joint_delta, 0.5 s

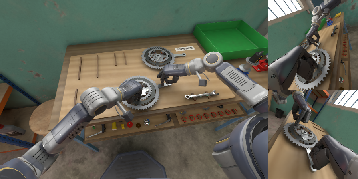R joints 74 67 -93 89 120 -60 -66, 456 -207 31, 5 34 -94, 37 87 33, 0, tips 21 44 81, 19 39 120, 6 44 74, -10 40 66, -23 39 60. L joints 35 30 -81 119 27 -63 14, 379 -76 53, 13 -31 -94, -61 72 -33, 0, tips 21 -43 80, 18 -41 122, 6 -44 74, -10 -40 67, -22 -39 60. Torso joints 508. Base. Camera 98 -11 538, 56 -8 -83, -15 -99 0

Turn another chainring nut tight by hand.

R497491493493495502491500t500500500i498507504m500500500r500500500l500500500 L484484482516451489532500t500499501i499497501m500500500r500500500l500501500 T499 B500500500
